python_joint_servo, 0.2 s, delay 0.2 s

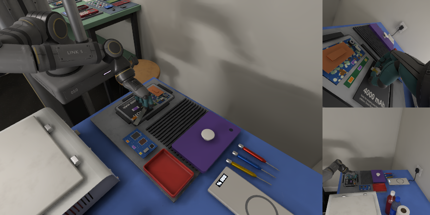R joints 63 81 80 140 -135 73 92, 433 79 17, 9 0 -100, 99 -5 9, 8, tips 15 25 91, 15 54 92, 5 37 61. Torso joints 471. Base. Camera 807 -229 501, -48 51 -71, 75 67 -3
arm.servo_j([1.092, 1.405, 1.395, 2.443, -2.357, 1.273, 1.602])
arm.gripper.move(0.008)
arm.move_thumb(0.015, 0.025, 0.091)
arm.move_index(0.015, 0.054, 0.092)
arm.move_middle(0.005, 0.037, 0.061)
torso.move(0.471)
base.move(0.000, 0.000, 0.000)

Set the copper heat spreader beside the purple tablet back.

arm.servo_j([1.177, 1.356, 1.464, 2.451, -2.220, 1.025, 1.266])
arm.gripper.move(0.028)
arm.move_thumb(0.013, 0.011, 0.091)
arm.move_index(0.013, 0.067, 0.092)
arm.move_middle(0.005, 0.037, 0.062)
base.move(0.000, 0.000, -0.001)
